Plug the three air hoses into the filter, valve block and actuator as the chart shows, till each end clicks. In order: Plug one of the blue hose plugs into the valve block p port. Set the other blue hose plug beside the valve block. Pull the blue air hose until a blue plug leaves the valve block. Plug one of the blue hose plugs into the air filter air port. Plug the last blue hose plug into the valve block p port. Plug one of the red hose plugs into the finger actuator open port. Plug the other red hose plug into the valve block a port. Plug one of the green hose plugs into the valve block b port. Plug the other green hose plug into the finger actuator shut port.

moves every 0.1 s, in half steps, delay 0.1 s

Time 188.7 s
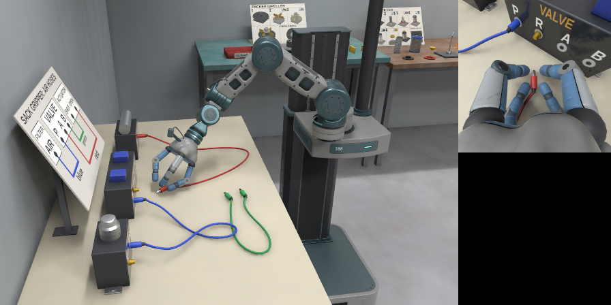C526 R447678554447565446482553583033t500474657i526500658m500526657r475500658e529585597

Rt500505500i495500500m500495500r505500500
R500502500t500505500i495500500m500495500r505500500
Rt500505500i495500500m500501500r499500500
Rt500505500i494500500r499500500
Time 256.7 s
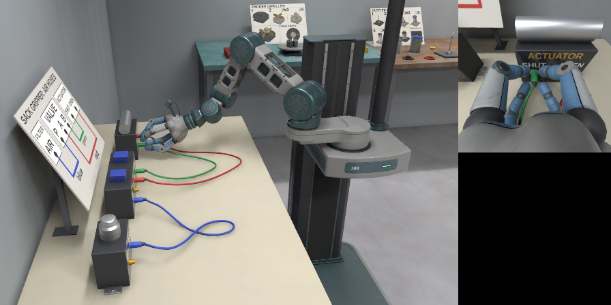C526 R424670617409538486516565574034t500474657i526500658m500527657r472500658e516586622

hold
R501498498m500502501r499500500
R504490500m500500501r501500500
R509480501r502500500
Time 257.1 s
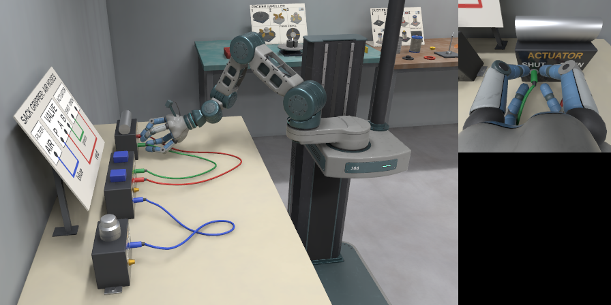C526 R424670617409538486516565574037t500474657i526500657m500530658r469500658e516586622

R515464502m500498500r503500500
R522452502m500497500r504500500
R528446504499500497500m500497499
R533446504501500491500
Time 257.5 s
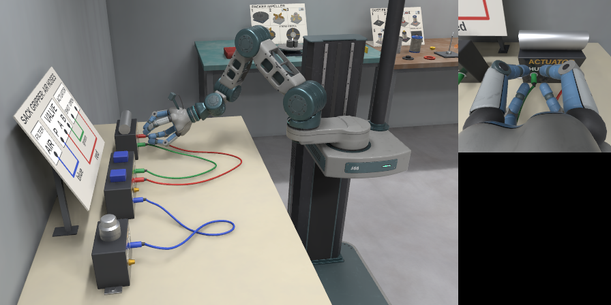C526 R428662618409538487516565574035t500474657i526500657m500528658r472500658e520580621

R538440503503498480500
R545432504504498472500
R550426507504500467500
R547428508506502468500
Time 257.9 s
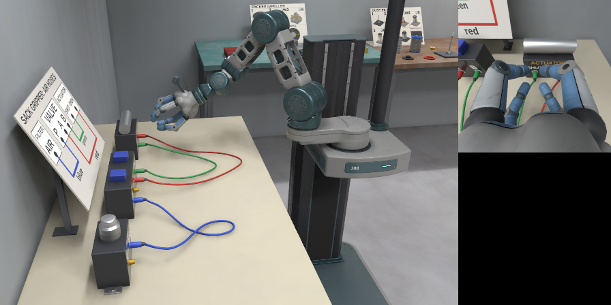C526 R439647619417554487527560576034t500474657i526500657m500527657r473500658e538563608

R538440507505500477500
R529454506501500487500
R516476505
R506492501
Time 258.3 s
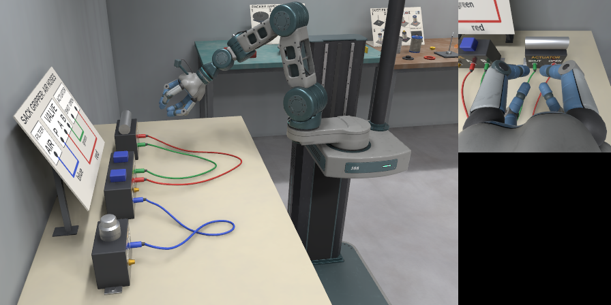C526 R445637621423563488534555576034t500474657i526500657m500527657r473500658e548558602

hold
hold
hold
hold
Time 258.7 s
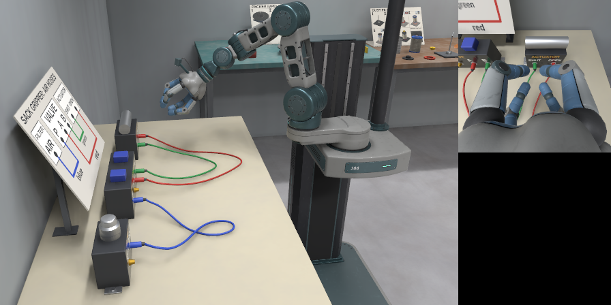C526 R445637621423563488534555576034t500474657i526500657m500527657r473500658e548558602

hold
hold
hold
hold
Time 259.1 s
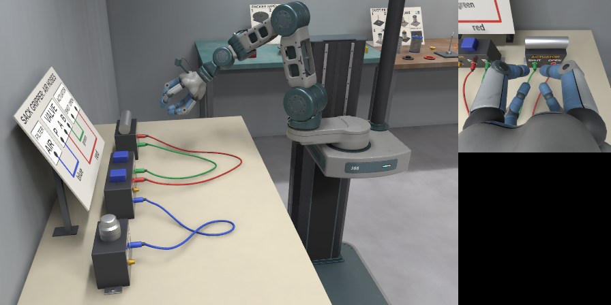C526 R445637621423563488534555576034t500474657i526500657m500527657r473500658e548558602

hold
hold
hold
hold
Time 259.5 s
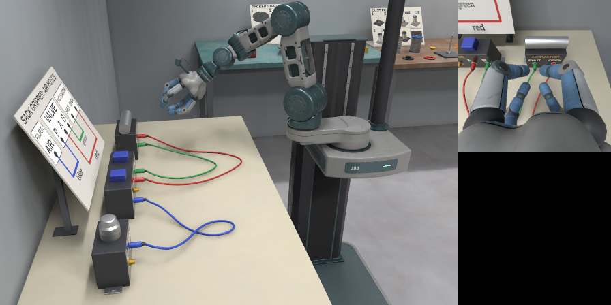C526 R445637621423563488534555576034t500474657i526500657m500527657r473500658e548558602

done
